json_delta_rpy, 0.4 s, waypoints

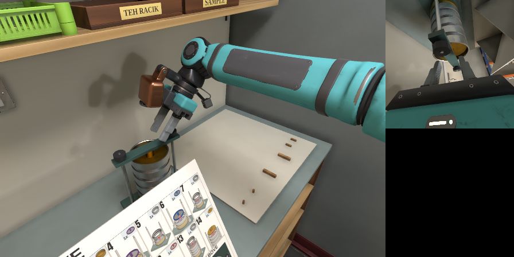R 727 232 1064, 0 63 -77, -100 -1 -1, 43. Base. Camera 252 413 1407, 71 -43 -56, -54 -84 -3

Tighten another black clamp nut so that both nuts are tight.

{"arm": {"position": {"x": 7.5, "y": -41.0, "z": -1.4}, "rotation": {"roll": -1.1, "pitch": 0.9, "yaw": 31.2}}}
